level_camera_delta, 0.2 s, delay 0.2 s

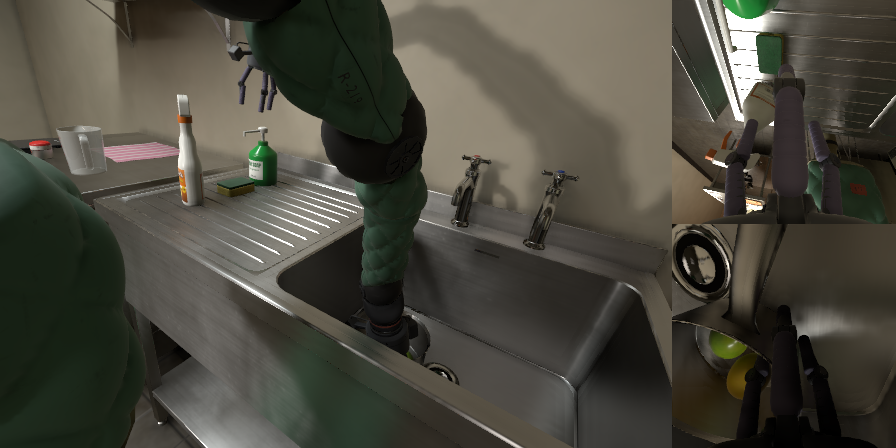R 169 570 490, 24 97 -1, -12 2 -99, 39. L -204 76 907, -18 98 2, 98 18 -8, 73. Camera 610, 3 41 91, 100 -8 0

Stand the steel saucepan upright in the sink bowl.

R497493498498500500503 L500500500
